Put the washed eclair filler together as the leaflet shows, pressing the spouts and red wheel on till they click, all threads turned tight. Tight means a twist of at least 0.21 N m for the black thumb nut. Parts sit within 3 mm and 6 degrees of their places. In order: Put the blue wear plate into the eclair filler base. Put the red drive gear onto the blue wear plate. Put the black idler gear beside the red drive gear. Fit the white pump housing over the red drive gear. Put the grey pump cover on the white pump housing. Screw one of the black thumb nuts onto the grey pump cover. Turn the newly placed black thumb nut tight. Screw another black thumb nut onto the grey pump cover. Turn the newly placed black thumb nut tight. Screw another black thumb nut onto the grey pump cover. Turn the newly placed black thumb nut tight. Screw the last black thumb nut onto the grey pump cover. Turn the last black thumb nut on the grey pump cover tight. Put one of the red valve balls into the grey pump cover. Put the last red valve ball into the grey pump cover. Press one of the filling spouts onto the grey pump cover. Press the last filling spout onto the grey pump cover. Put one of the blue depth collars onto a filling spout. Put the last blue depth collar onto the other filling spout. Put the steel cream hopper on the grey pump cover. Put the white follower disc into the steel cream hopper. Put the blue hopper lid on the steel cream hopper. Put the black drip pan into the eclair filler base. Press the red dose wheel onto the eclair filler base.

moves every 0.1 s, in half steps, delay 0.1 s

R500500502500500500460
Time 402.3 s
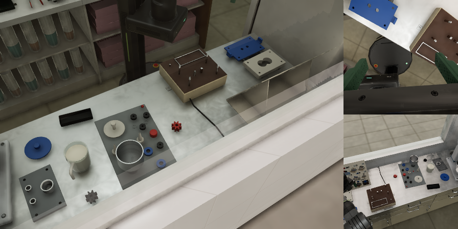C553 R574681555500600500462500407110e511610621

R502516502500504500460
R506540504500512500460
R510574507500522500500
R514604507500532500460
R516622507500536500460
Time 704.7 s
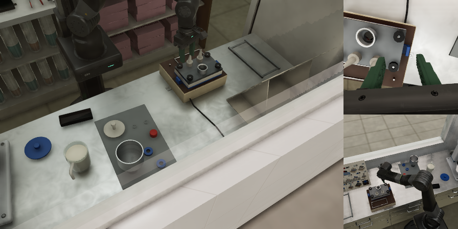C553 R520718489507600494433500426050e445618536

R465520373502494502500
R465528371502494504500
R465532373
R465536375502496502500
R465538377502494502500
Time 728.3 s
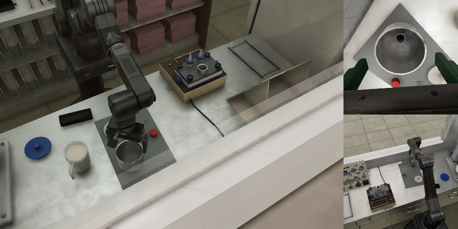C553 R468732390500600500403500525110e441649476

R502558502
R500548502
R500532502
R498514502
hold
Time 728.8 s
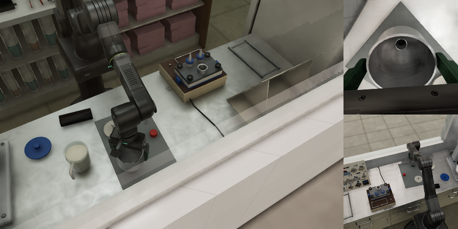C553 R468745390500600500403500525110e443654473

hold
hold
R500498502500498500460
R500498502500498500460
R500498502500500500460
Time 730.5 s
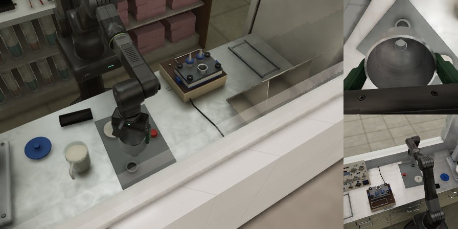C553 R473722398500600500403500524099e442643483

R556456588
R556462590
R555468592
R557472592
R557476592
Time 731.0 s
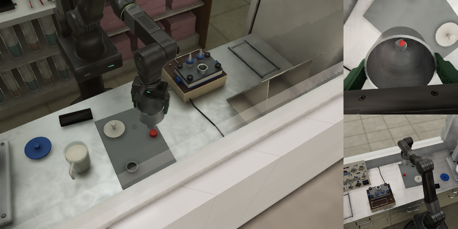C553 R488711421500600500403500524099e444631500

R557478592
R557482594
R557484594
R557486594
R557488594
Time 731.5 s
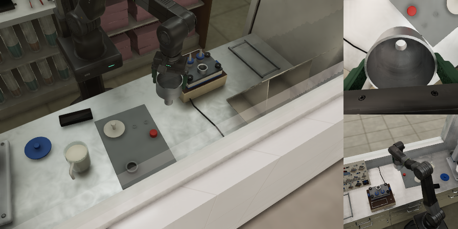C553 R504706447500600500403500524099e446624515

R559490593
R557492592
R557494594
R557494594
R557498594
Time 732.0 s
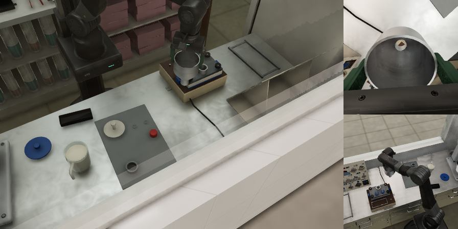C553 R521705472500600500403500524099e450622527

R557502592
R556508590
R552512586
R539518569
R525520548
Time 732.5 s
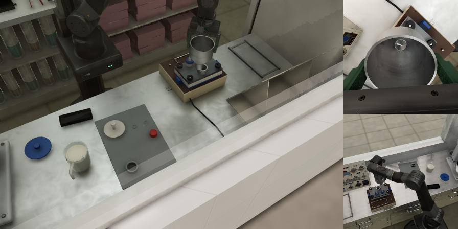C553 R537707497499600500403499524099e457624536

R510514523
hold
hold
hold
hold
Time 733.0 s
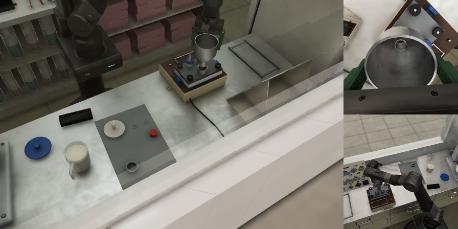C553 R541710503500600500403500524099e459625539

hold
R496496500
R494494500
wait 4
R498502500
R498506500
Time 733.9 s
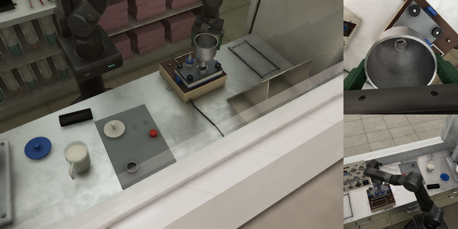C553 R540710503500600500403500524099e459625539

R498508498
R498508500
R498508500
R498508500
R498508500
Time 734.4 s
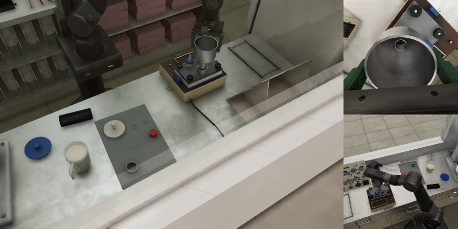C553 R541713503500600500403500524099e460626538

R498508502
R498506502
R496508502
R496508500
R496508500
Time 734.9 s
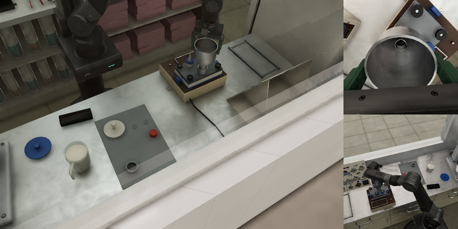C553 R541716503500600500403500524099e461626538

R498508500
R498508502
R496506502
R496504502
R498502500
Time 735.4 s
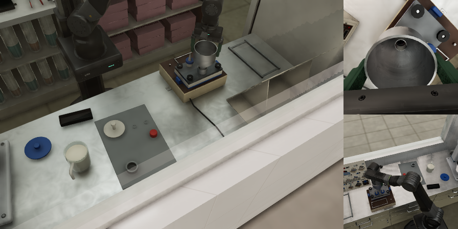C553 R541719503500600500403500524099e462627538

R498502500
hold
R498498500
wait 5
R498498502498500500511
hold
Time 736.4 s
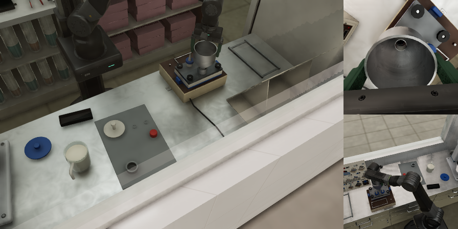C553 R541719503500600500403500524099e462627538

hold
hold
R496486500
R496462500
R496438500
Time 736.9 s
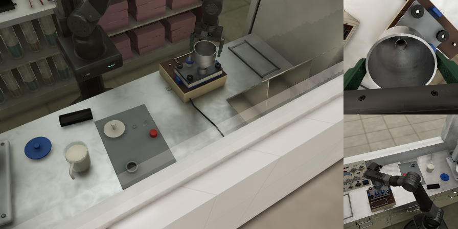C553 R541717503500600500403500524110e462627538

R494424500
R475432486
R445454464
R418480446
R403502435
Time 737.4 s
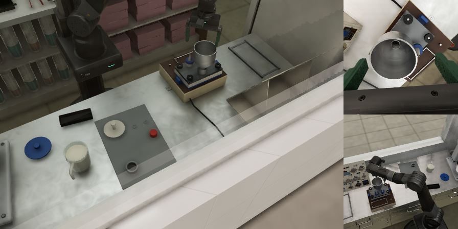C553 R533702497500600500403500524110e454622538

R397516430
R395524430
R397530430
R397534430
R397536432
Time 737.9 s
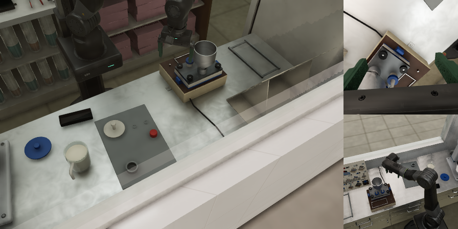C553 R508707480500600500403500524110e439616533

R399538432
R401544433
R401546433
R403548435
R403552435
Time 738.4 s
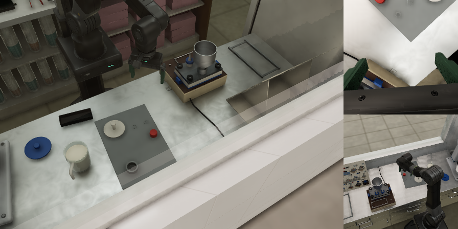C553 R478720460500600500403500524110e432615526

R405556435
R407558435
R410564439
R416568442
R433568453
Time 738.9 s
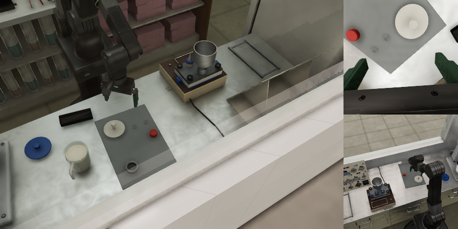C553 R453736442500600500403500524110e429619512

R456564471
R477544486
R492520495
hold
R500498502
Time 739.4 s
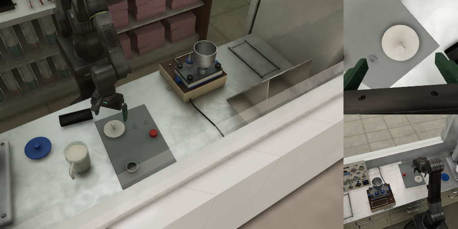C553 R445748436500600500403500524110e429625501

hold
hold
hold
R502500502
hold
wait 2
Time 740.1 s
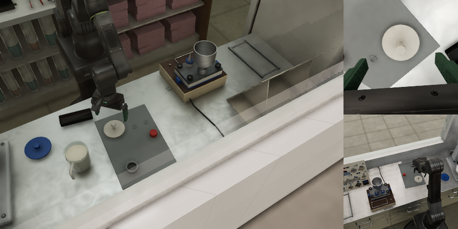C553 R445748436500600500403500524110e429625501

R500518502500500498460
R500538502500500498460
R500554502500500500460
R500558502
R500548502
R500532504500500500460
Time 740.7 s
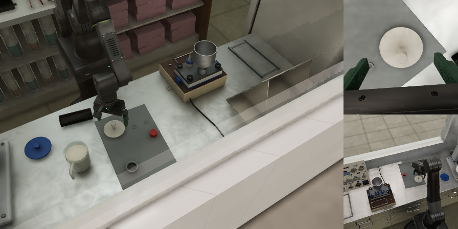C553 R445759436500600500403500524096e433629495

R498514504500500500461
R498504502
hold
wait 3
R500498502500500500465
hold
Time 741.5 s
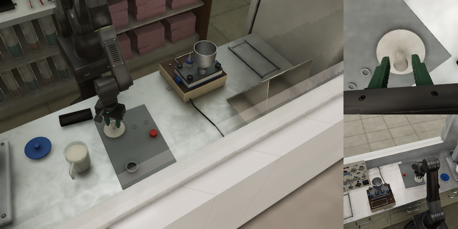C553 R445764437500600500403500524035e434632492

hold
hold
hold
hold
R500486502
R500462502
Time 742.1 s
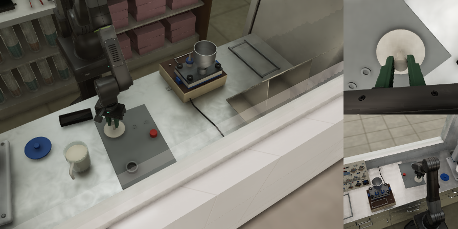C553 R445764437500600500403500524020e434632492

R506432506
R515406513
R532392524
R550392536
R563398545
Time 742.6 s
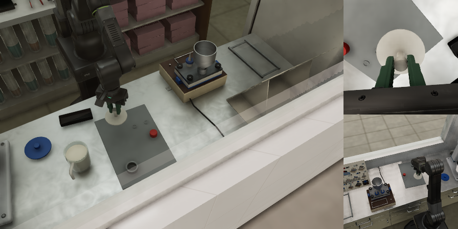C553 R449744439500600500403500524020e430623505

R570408551
R578416556
R584424560
R588430563
R590436563
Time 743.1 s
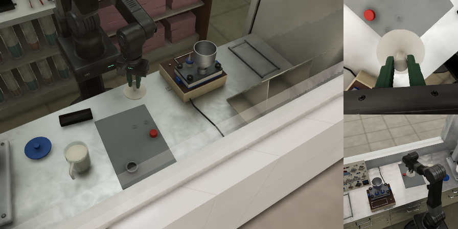C553 R471718455500600500403500524020e428615523

R591440565
R593446567
R595450567
R597454569
R599460569
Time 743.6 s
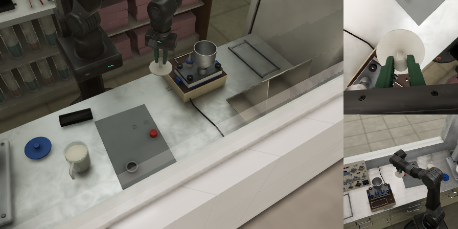C553 R497702472500600500403500524020e432614532

R601464570
R601468572
R601476572
R601486572
R599500569
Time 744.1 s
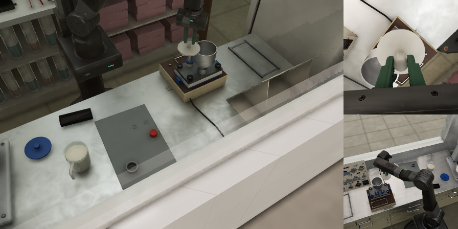C553 R525694492499600500403499524020e444618536

R582518558
R553534540
R527532520
R506516506
hold
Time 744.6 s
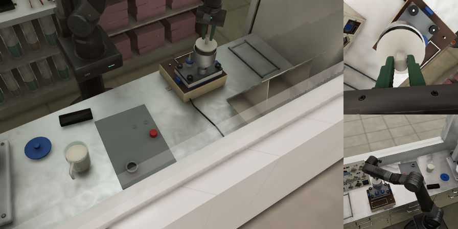C553 R541700503500600500403500524020e457624539

hold
R498498500
hold
hold
hold
R496498500
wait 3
R496500500
R496504500
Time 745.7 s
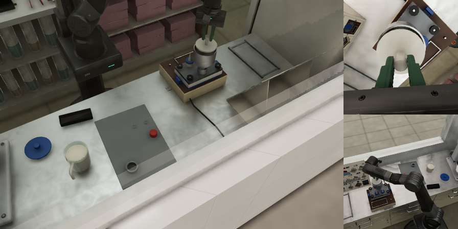C553 R541700503500600500403500524020e457624539

R496508502
R496508502
R496508502
R496510500
R496510500
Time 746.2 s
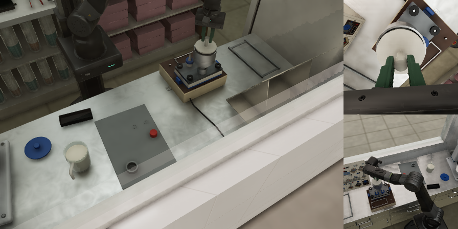C553 R541703503500600500403500524020e458624539

R498510500
R498510502
R496510502
R496508500
R498508500
